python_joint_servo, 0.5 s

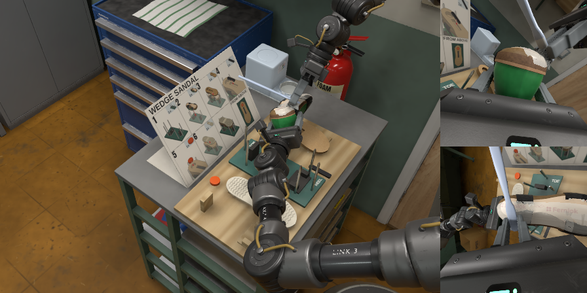R joints 102 41 -109 110 -41 7 -34, 546 -137 315, 17 56 -81, 32 -81 -49, 17. L joints 51 18 -80 86 -4 9 -100, 553 -124 240, 24 -97 -8, -85 -25 47, 74. Torso joints 876. Base. Camera 251 726 1096, 36 -56 -74, -85 -53 0
right.servo_j([1.789, 0.719, -1.903, 1.919, -0.711, 0.128, -0.594])
right.gripper.move(0.017)
left.servo_j([0.893, 0.318, -1.404, 1.498, -0.077, 0.148, -1.738])
left.gripper.move(0.074)
torso.move(0.876)
base.move(0.000, 0.000, 0.000)

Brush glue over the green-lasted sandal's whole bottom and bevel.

right.servo_j([1.849, 0.627, -1.880, 1.859, -0.788, 0.241, -0.558])
right.gripper.move(0.000)
left.servo_j([0.993, 0.338, -1.424, 1.589, -0.198, -0.010, -1.676])
left.gripper.move(0.065)
